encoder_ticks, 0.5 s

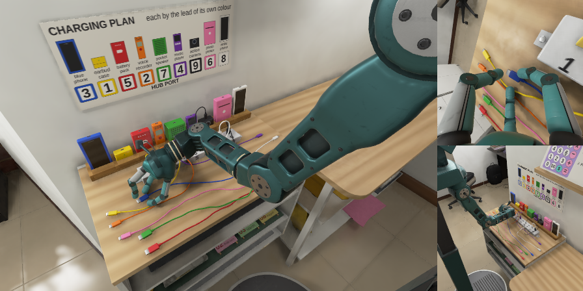R joints -6 15 69 77 -78 87, 471 233 25, 5 58 -81, -7 -81 -58, 34, tips 0 -23 152, 21 12 153, -25 14 154. Torso joints 741. Base. Camera 10 283 592, 61 -42 -67, -55 -83 1
1976,2217,2829,2922,1164,3033,34,0,-23,152,21,12,153,-25,14,154,741,0,0,2048

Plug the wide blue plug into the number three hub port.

1978,2239,2795,2911,1143,3014,18,0,-18,152,15,9,152,-16,9,152,741,0,0,2048
